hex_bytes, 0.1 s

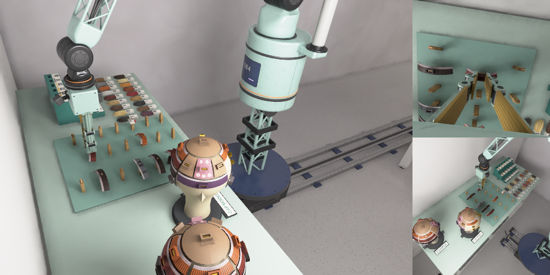R -361 719 898, 0 100 0, -50 0 87, 22. Camera 788, 5 59 81, 100 -8 0

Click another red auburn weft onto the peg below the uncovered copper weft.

8047FF775800800800FFC
